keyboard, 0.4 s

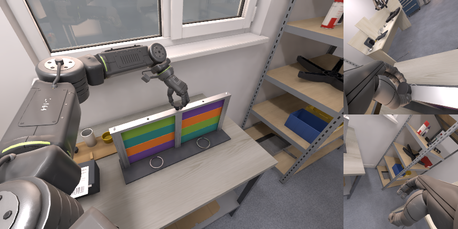R 529 277 98, 0 100 -1, 48 1 88, 40, tips 13 12 105, 20 66 105, 5 65 105, -8 34 55, -18 33 50. L 22 405 517, 1 100 0, -91 1 41, 22, tips 14 -21 104, 21 -56 105, 6 -57 105, -9 -35 47, -18 -35 43. Base. Head 34 41. Camera 669, 0 66 75, 100 0 0

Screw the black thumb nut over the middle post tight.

L> f1 w1 q32 j1 z5 thumb 1 12 2 index 1 -9 2 middle 0 -7 2 ring 1 1 1 little 0 1 1
